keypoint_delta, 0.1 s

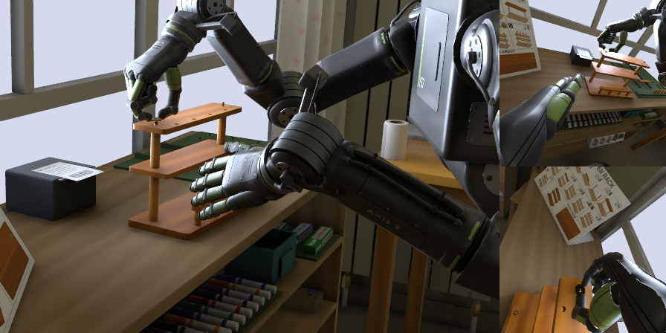R -144 284 1317, 0 100 0, -75 0 -66, 6, tips 18 32 107, 19 60 108, 6 45 65, -10 41 58, -21 41 53. L 49 311 1043, 35 57 74, 92 -7 -38, 30, tips 56 -104 74, 27 -144 97, 4 -154 102, -18 -145 98, -40 -123 85. Base. Camera 469, 2 26 97, 100 -6 0

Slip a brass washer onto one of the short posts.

R500503500497500497505500505t500502499i501495498m500500500r500500501l500500500 L500500500496500502504500498t500500501i500500500r500500500l500500499 B500500500
